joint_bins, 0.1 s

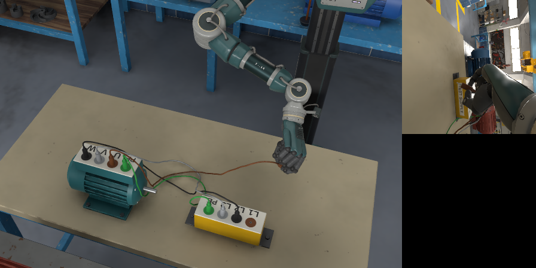R joints 65 38 -94 104 8 -66 42, 602 -95 128, 42 -45 -79, 81 58 10, 2, tips 18 34 106, 18 57 108, 6 45 63, -10 43 56, -22 42 51. Torso joints 844. Base. Camera 1426 -138 1163, -65 -15 -75, -22 97 0

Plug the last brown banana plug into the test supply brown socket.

130 125 126 120 120 130 121 0 128 128 128 128 128 128 128 128 128 128 128 128 128 128 128 128 128 128 128
